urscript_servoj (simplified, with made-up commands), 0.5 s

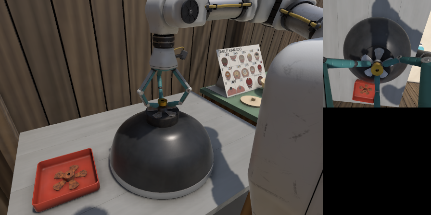R joints 110 39 -94 130 102 -87 -65, 464 -69 190, 0 0 -100, -91 42 0, 36, tips 0 -25 167, 21 12 167, -21 12 167. Torso joints 271. Base. Camera 36 222 487, 73 -49 -49, -55 -83 1
servoj([1.9227, 0.6873, -1.6358, 2.2644, 1.7734, -1.5214, -1.1403])
rq_move(202)
set_thumb([0.000, -0.025, 0.167])
set_index([0.021, 0.012, 0.167])
set_middle([-0.021, 0.012, 0.167])
set_torso([0.271])
set_base([0.000, 0.000, 0.0000])

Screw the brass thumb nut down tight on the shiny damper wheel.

servoj([1.8637, 0.6935, -1.5662, 2.2691, 1.7545, -1.5734, -2.4011])
set_torso([0.270])
set_base([0.000, 0.000, -0.0001])
